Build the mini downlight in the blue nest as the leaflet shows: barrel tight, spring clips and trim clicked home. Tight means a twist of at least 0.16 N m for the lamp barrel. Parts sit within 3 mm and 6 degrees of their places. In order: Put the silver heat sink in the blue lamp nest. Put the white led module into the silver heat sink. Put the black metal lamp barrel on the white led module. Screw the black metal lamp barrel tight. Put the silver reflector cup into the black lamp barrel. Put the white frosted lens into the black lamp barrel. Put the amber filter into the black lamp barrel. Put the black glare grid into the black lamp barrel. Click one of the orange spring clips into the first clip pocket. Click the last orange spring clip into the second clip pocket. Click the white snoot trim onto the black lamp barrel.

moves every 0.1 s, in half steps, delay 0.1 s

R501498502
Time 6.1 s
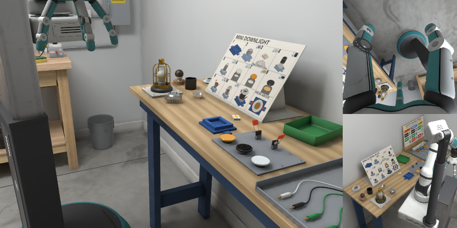C521 R443522430500600500441500581158t500410647i585472647m553573647r447573647l415472647e406403506

B501497500
B503488500
B506477500
B509466500
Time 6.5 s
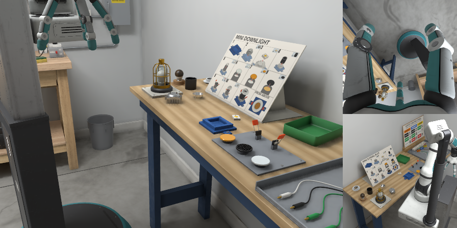C521 R446522428500600500441500581158t500410647i585472647m553573647r447573647l415472647e410403503

B512456500
B515447501
B516442501
B517438501
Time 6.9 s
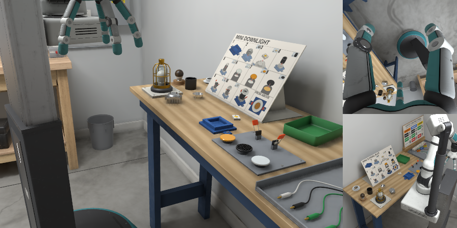C521 R464522413500600500441500580158t500410647i585472647m553573647r447573647l415472647e427403489

B517437500
B517438500
B516441500
B514446501
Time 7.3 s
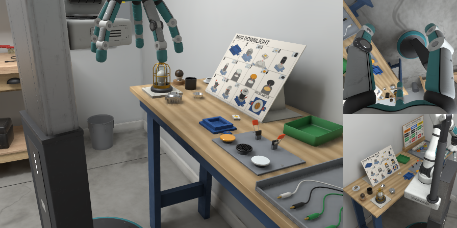C521 R487522396500600500441500580158t500410647i585472647m553573647r447573647l415472647e449403472

B512453501
R495498504 B510463500
B508473500
B504484500
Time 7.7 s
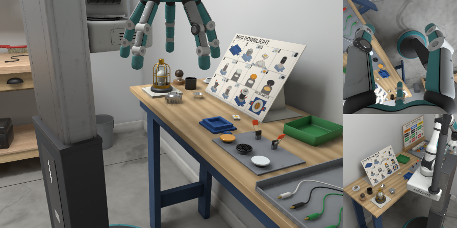C521 R500522385500600500440500580158t500410647i585472647m553573647r447573647l415472647e462403462

hold
hold
hold
hold
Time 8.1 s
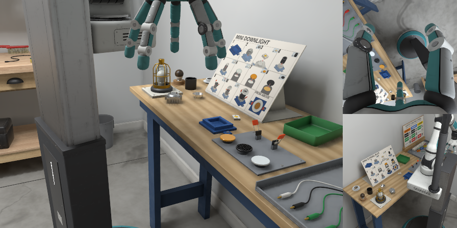C521 R500522384500600500440500580158t500410647i585472647m553573647r447573647l415472647e464403461

hold
R503502501
R499510503e499512503
R499526503e499528503
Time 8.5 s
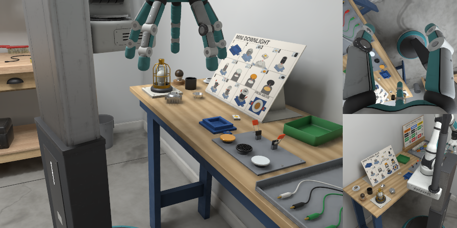C521 R501523384500600500440500580158t500410647i585472647m553573647r447573647l415472647e464404460

R499540503e500540500
R501550502e503544497
R501552502e502544495
R501544502e500542500
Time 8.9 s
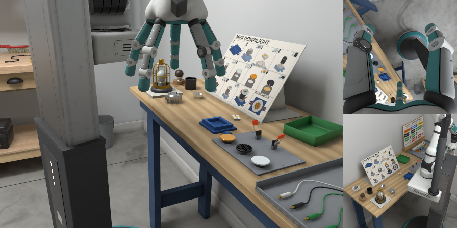C521 R501534384500600500440500580158t500410647i585472647m553573647r447573647l415472647e464413459

R499538503e499542503
R499538503e499542503
R499540503e500542500
R501540502e500540500
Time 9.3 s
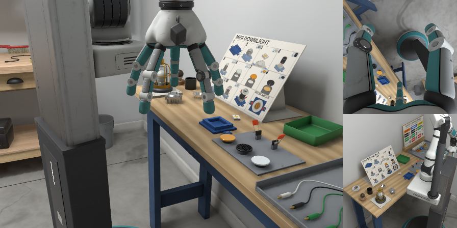C521 R501543384500600500440500580158t500410647i585472647m553573647r447573647l415472647e464422459

R501530502e497538503
R501516502e496528506
hold
hold
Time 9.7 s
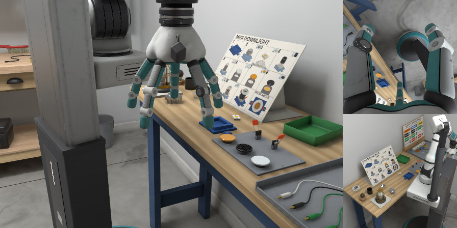C521 R501547384500600500440500580158t500410647i585472647m553573647r447573647l415472647e464428460

hold
hold
R505500515500494500500t500501500i499500500l501500500
R511502534500484500500t500504500i496501500m498497500r502497500l504501500
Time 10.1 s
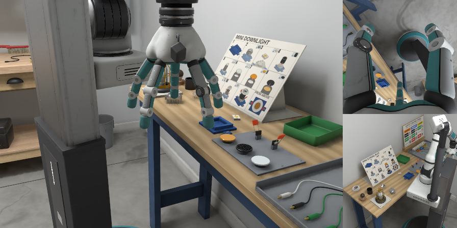C521 R501547385500600500439500579158t500410647i585472647m553573647r447573647l415472647e464428461

R519504560500476500500t500507500i493502500m496494500r504494500l507502500
R526506585500470500500t500509500i491503500m494492500r506492500l509503500
R533508606500464500500t500510500i491503500m494491500r506491500l509503500
R537512619500458500500t500508500i490503500m494491500r506491500l510503500
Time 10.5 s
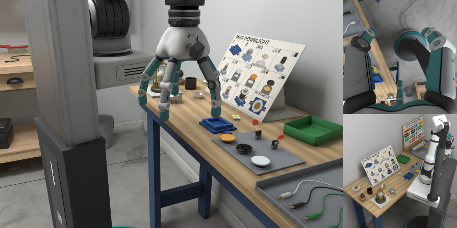C521 R507549402500600500423500564142t500421647i575475647m546564647r454564647l425475647e462425470

R537514624500454500500t500506500i490504500m494491500r506491500l510504500
R537514624502452499500t500505500i490504500m493491500r507491500l510504500
R535514625502450499500t500506500i490504500m493491500r507491500l510504500
R535514625502450499500t500507500i490503500m493491500r507491500l510503500
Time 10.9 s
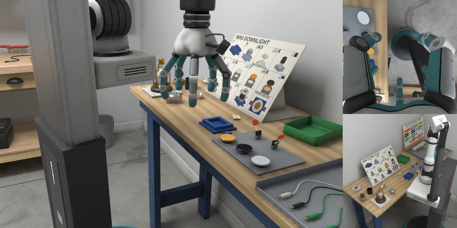C521 R515552429499600499406500533119t500429647i563480647m539553647r461553647l437480647e457424481

R534516625502448499500t500508500i489503500m494491500r506491500l511503500
R534516625502446499500t500508500i489503500m494491500r506491500l511503500
R532516626504444498500t500509500i491503500m497496500r503496500l509503500
R529518625504444500500t500509500i496502500m497496500r503496500l504502500
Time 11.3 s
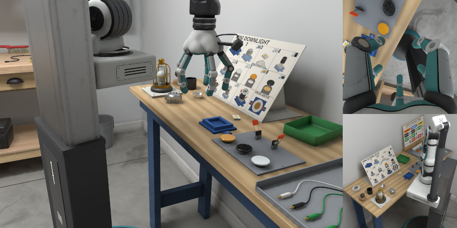C521 R522555456500600499400500493096t500439647i551483647m532543647r468543647l449483647e453423484

R527520624503444501500t500508500i497501500m498497500r502497500l503501500
R521522627502442499500
R515524628504438498500t500505500
R506526627504438500500t500506499i491503498m494493498r506493498l509503498
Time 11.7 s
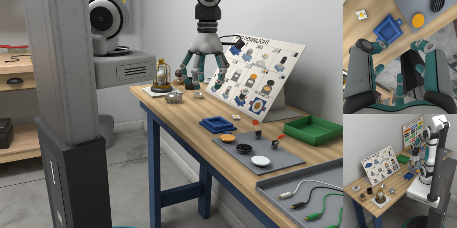C521 R526560483500600498413499451087t500447647i548484647m530541647r470541647l452484647e457424485

R497530627504438500500t500501500i499500500m499500500r501500500l501500500
R487534625504438500500t500501500
R477536621504440500500
R469538618502442499500
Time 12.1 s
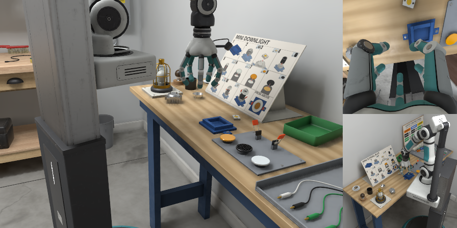C521 R523567510500600499443499418083t500450647i546485647m529540647r471540647l454485647e465424490

R459540616502444499500
R453542614504446500500
R447544610505448502500
R446544607503452501500
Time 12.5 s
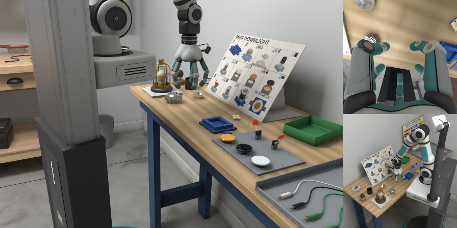C521 R514577535500600499481499402083t500450647i547485647m529540647r471540647l453485647e472427502

R450540596503460501500
R456534582503468501500
R468528559503482501500
R479520536
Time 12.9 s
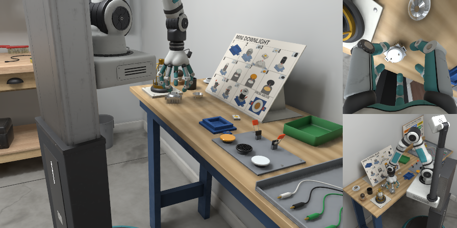C521 R504584553501600499505499400083t500450647i547485647m529540647r471540647l453485647e474432515

R490510516
R497502503503500501500
hold
hold
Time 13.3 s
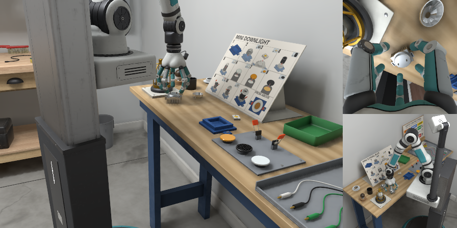C521 R503586555500600500505500400083t500450647i547485647m529540647r471540647l453485647e475433517

hold
hold
R501498497
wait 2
R497504484500506500500
R494512472500510500500
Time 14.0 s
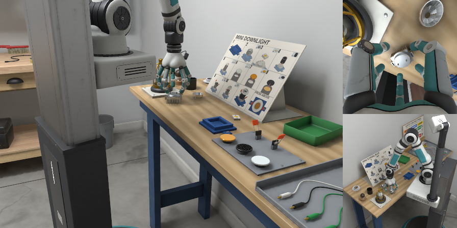C521 R503586555500600500504500400083t500450647i547485647m529540647r471540647l453485647e475433517

R493520475500510500500
R494526483
R498530492500502500500
R500532496
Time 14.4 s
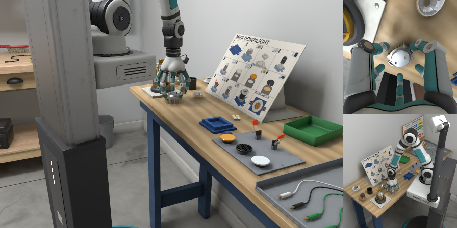C521 R502591551500600500499500400083t500450647i547485647m529540647r471540647l453485647e478435520

R501526497
R501518497
R499510498
hold
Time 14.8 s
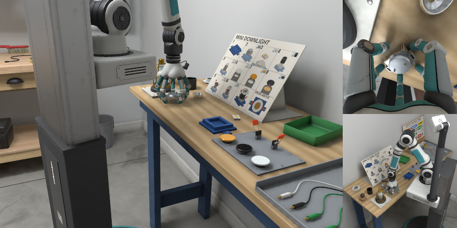C521 R502596551500600500498500400083t500450647i547484647m529540647r471540647l453485647e481438524

R498498496
hold
hold
hold
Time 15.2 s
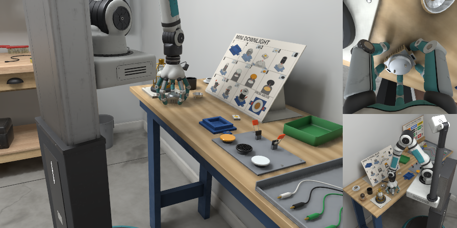C521 R502597550500600500498500400083t500450647i547484647m529540647r471540647l453485647e481438523

R501486497
R501472497
R499460498
R499456498
R499462498
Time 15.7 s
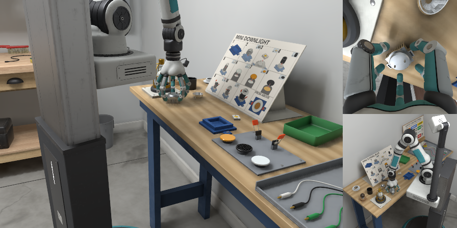C521 R502590551500600500498500400083t500450647i547484647m529540647r471540647l453485647e476433517

R500472496
R500486496
R501494497
hold
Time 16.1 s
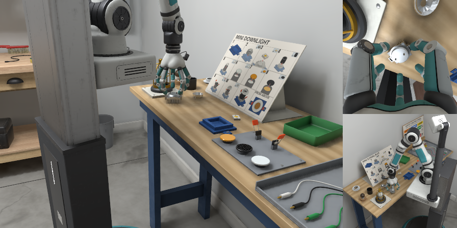C521 R502586550500600500499500400083t500450647i547484647m529540647r471540647l453485647e474432514

hold
R497516499
R496532502
R499538503502500499500
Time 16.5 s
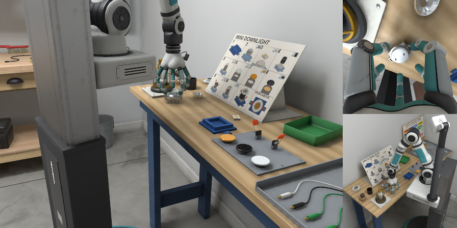C521 R501588551500600500498500400083t500450647i547484647m529540647r471540647l453485647e476433518

R502538499
R500530496
R498522496
R499510498
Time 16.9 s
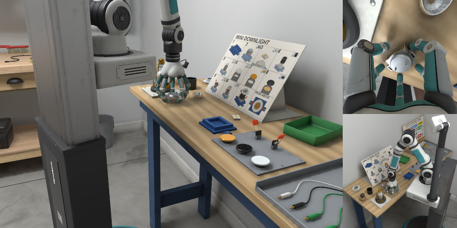C521 R501595551500600500498500400083t500450647i547484647m529540647r471540647l453485647e480437523

hold
hold
hold
R501486497
R501472497
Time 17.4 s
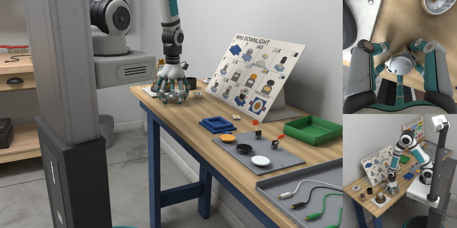C521 R502595551500600500498500400083t500450647i547484647m529540647r471540647l453485647e480437523

R498460496
R499456498
R499462498
R501472497
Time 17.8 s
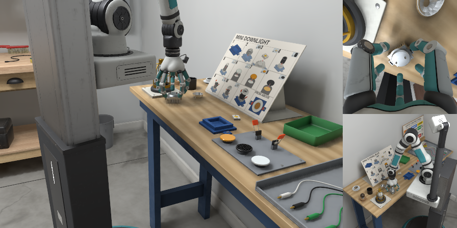C521 R501587551500600501498501400083t500450647i547484647m529540647r471540647l453485647e475432516

R501484497
hold
hold
R501516497500502500500
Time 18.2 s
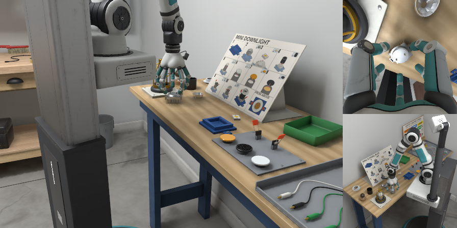C521 R502585551500600500498500400083t500450647i547484647m529540647r471540647l453485647e474431514

R503532497
R503540497
R501538497
R501530497500500500500
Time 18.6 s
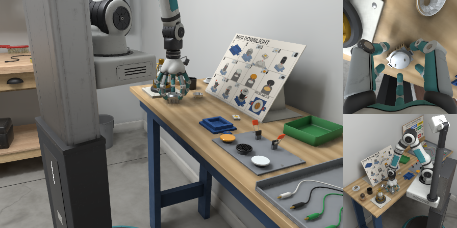C521 R502593551500600500498500400083t500450647i547484647m529540647r471540647l453485647e479436521

R501520497
R501510497
hold
hold
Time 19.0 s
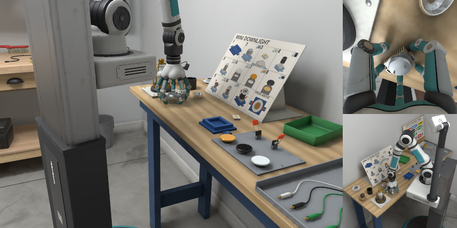C521 R502596551500600500498500400083t500450647i547484647m529540647r471540647l453485647e481438523

hold
R498486496
R499472498
R499460498
R499456498
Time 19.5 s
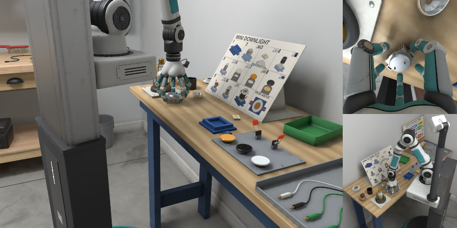C521 R502591551500600500498500400083t500450647i547484647m529540647r471540647l453485647e478435519

R499462498
R499472498
R500484496
hold
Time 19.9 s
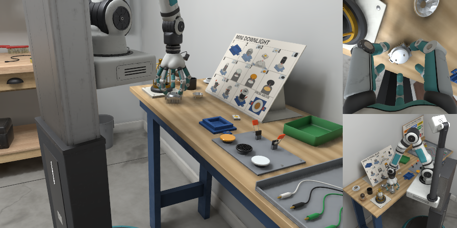C521 R502585551500600500498500400083t500450647i547484647m529540647r471540647l453485647e474431514

hold
R499500498
R499502498
R502516499
R502532499
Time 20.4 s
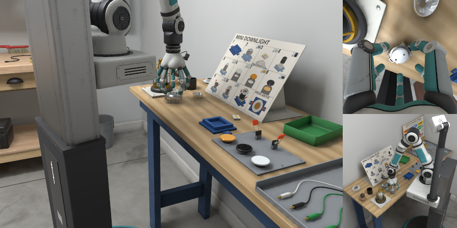C521 R502587551500600500498500400083t500450647i547484647m529540647r471540647l453485647e475432516

R502540499
R501536497
R499528498
R498520496
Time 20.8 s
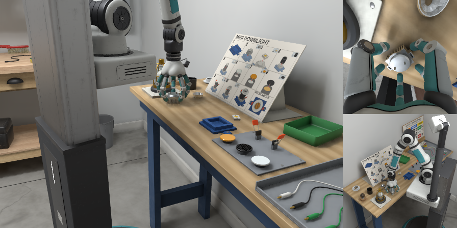C521 R502595551500600500498500400083t500450647i547484647m529540647r471540647l453485647e480437522

R498510496
hold
hold
R501486497
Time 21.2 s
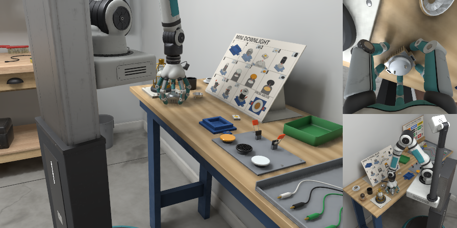C521 R502596551500600500498500400083t500450647i547484647m529540647r471540647l453485647e481438523

R501472497
R499460498
R499456498
R501462497
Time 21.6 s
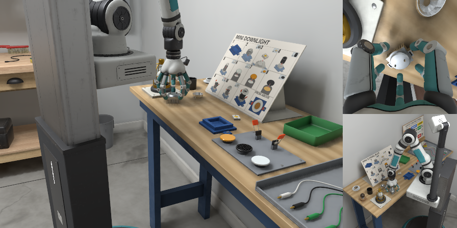C521 R502589551500600500498500400083t500450647i547484647m529540647r471540647l453485647e476433518

R501472497
R499484498
R499494498
hold
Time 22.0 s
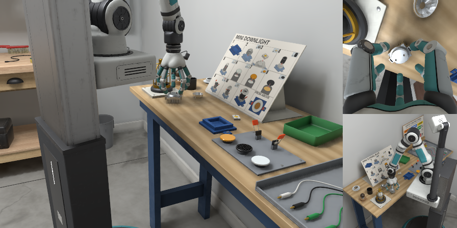C521 R502585551500600500498500400083t500450647i547484647m529540647r471540647l453485647e474432515

hold
R502514499
R503528501
R503532501
R502528499
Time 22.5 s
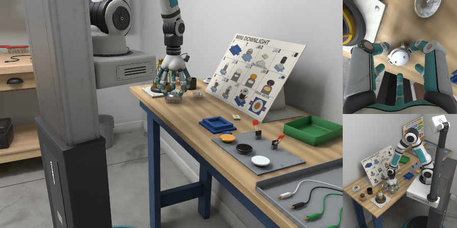C521 R502589552500600500498500400083t500450647i547484647m529540647r471540647l453485647e477434519

R501522497
R500516496
R498510496
R499502498
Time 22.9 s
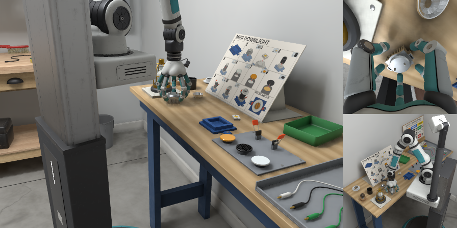C521 R503594552500600500498500400083t500450647i547484647m529540647r471540647l453485647e480437522

hold
hold
Rt500502500i498501500m499498500r501498500l502501500
Rt500505500i495502500m497495500r503495500l505502500
Rt500505500
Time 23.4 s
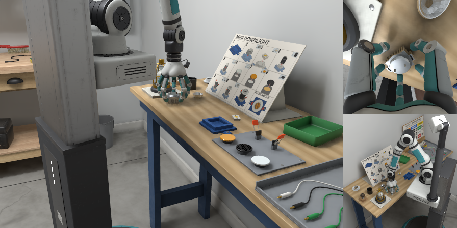C521 R503594552500600500498500400080t500452647i545485647m528539647r472539647l455485647e480437522

Rt500506500i494502500m497495500r503495500l506502500
Rt500506500i494502500m497495500r503495500l506502500
Rt500506500i494502500m496495500r504495500l506502500
Rt500506500i494502500m496495500r504495500l500500499
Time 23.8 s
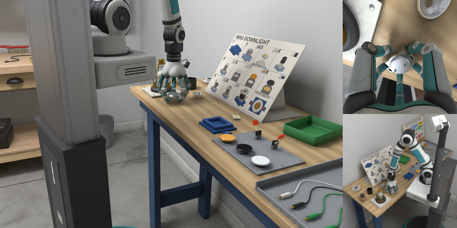C521 R503594552500600500498500400065t500460647i539487647m524533647r476533647l461487647e480437522

Rt500506500i500500499m496495500r501499500
Rt500506499m499499499r500500499
Rt500506500
Rt500505500
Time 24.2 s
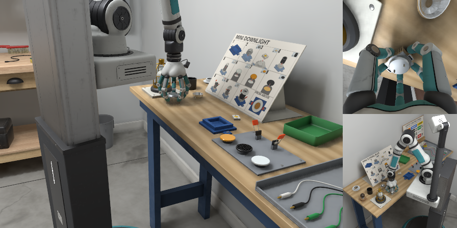C521 R503594552500600500498500400058t500467646i539487646m522531647r477533647l459486646e480437522

Rt500502500
Rt500502499i495502499m497495499r503495499l504502499
Rt500505497i491503498m494491497r506491497l509503498
Rt500507497i489504497m493489496r507489496l510504497
Ri491504497m494491497r506491497
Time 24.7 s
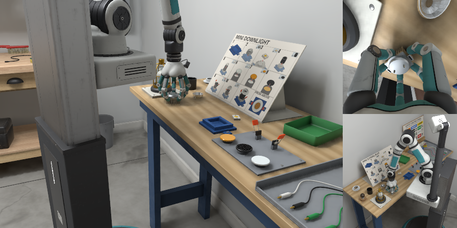C521 R503594552500600500498500400053t500469646i536488646m520529646r479531646l462487646e480437522

Rm495491497r504492498
Rm496491497
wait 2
R499488498
R500480496500498500500
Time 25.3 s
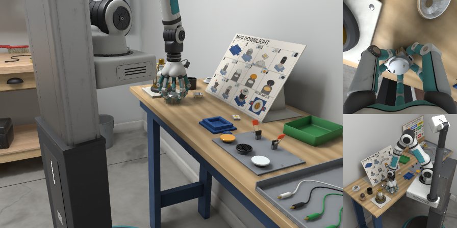C521 R503594552500600500498500400053t500470646i536488646m520529646r479531646l462487646e480436522

R505478491500492500500
R514478487500482500500m497490497r503491497
R527472477500470500500
R537468465500460500500
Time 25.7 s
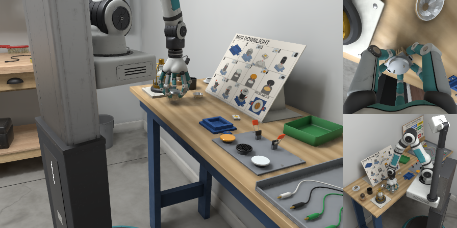C521 R506589549500600500511500401053t500470646i536488646m520529646r479530646l462487646e478433516

R547462454500448500500
R553460447497440499500
R552462441497434499500
R548468438497432499500
